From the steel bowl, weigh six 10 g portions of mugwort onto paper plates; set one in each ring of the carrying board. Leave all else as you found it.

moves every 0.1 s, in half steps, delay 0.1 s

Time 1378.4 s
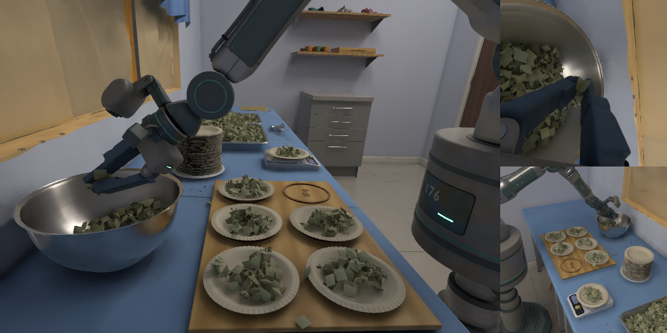C520 R432546364420559489444433548008e549439381

R498490500534476505500
R494484499533474504500
R492484499533474504500
R492482501532476504500
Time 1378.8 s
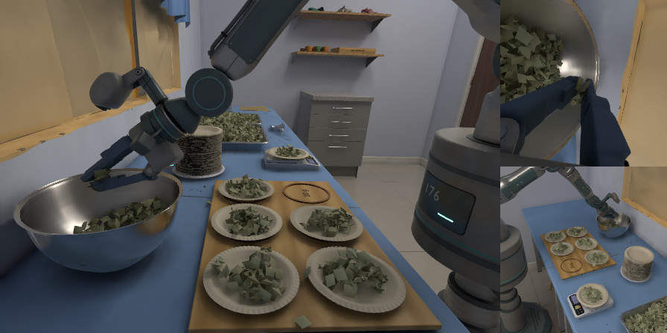C520 R431544364420559489440423521008e550438381

R492482500532476505500
R494482498530476504500
R496488500520484503500
hold
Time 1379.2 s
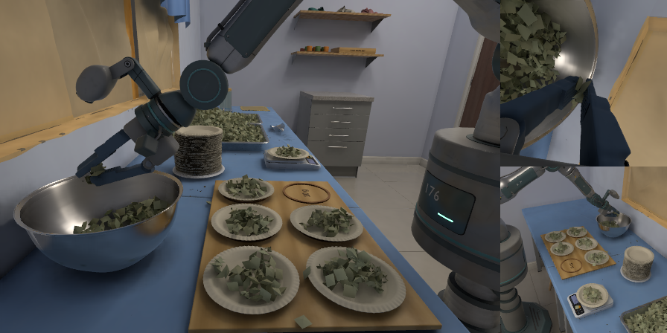C520 R429541364420559489441419494008e550438381

hold
hold
hold
hold
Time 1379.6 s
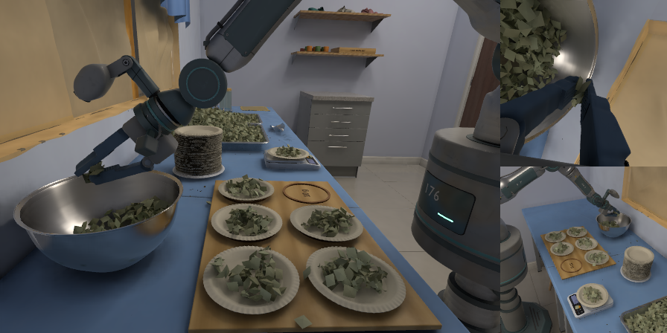C520 R429541364420559489442419492008e550438381

hold
hold
hold
hold
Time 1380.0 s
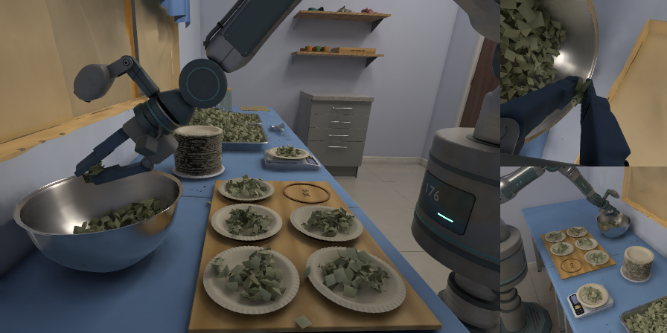C520 R429541364420559489441419492008e550438381

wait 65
R509524505502500486500
R517550510503500474500
R521568513506500469500
R521566511504498466500
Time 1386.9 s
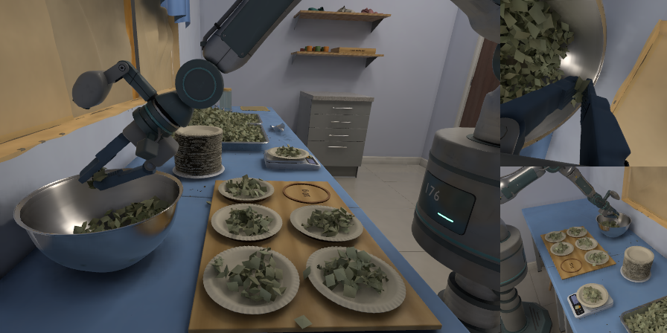C520 R430546365425566490435425491008e549440382

R523566511504498466500
R521562511504500466500
R522564513505500466500
R520558513504500468512
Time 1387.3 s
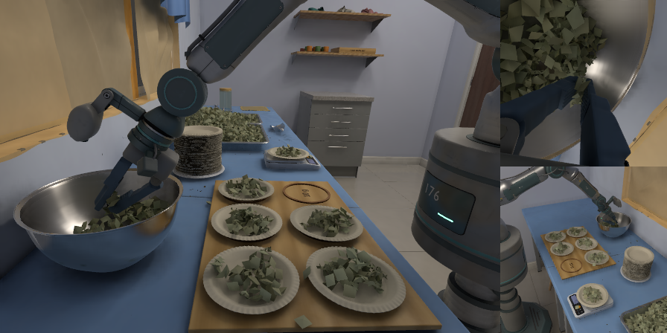C520 R434560367442581492419442488008e545447382

R515538508503500480500
hold
hold
R502496500
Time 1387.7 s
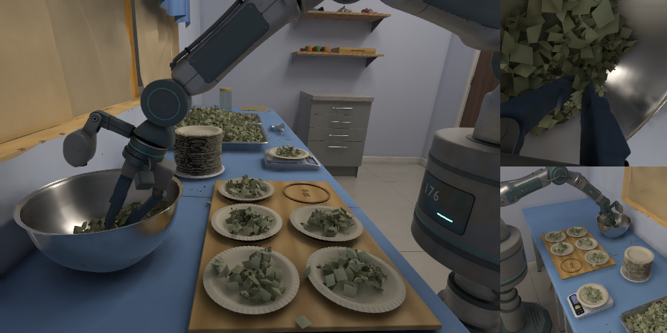C520 R436568369455589494412455487020e542455383

hold
R502498500500500500516
hold
hold
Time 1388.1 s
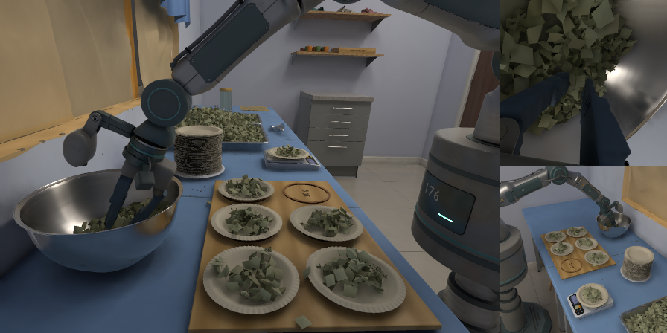C520 R436568369455589494412455487034e542455382

hold
hold
hold
R498498500500500500496
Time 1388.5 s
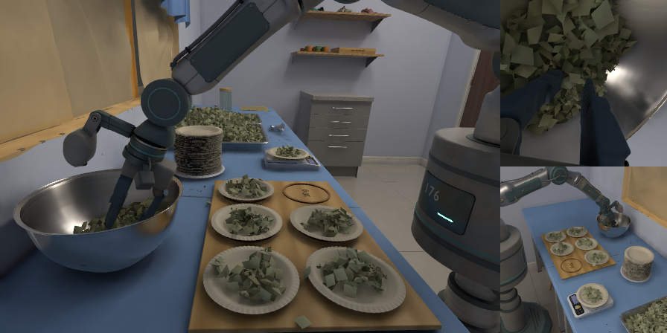C520 R436568368455589494412455487036e542455382

R477500493
R455504486500498500491
R442508480
R442510480
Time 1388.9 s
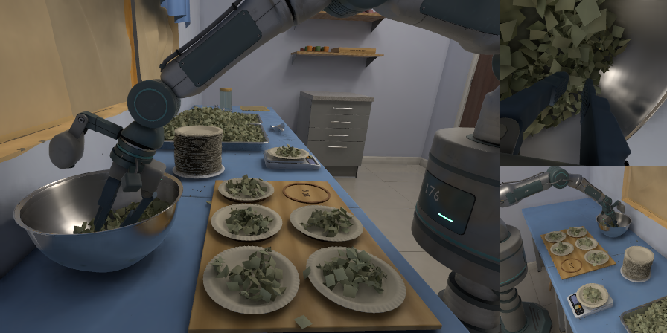C520 R430569367456589494412455487027e541461382

R456520484
R475532490
R490536497
R498530500499500504491
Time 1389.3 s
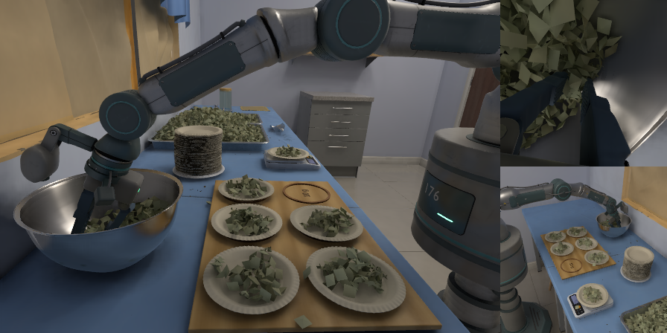C520 R422575364456590494411456487027e538479380

R506520501499500506500
R510516501499500508482
R510514501496502512500
R510512503496502516500
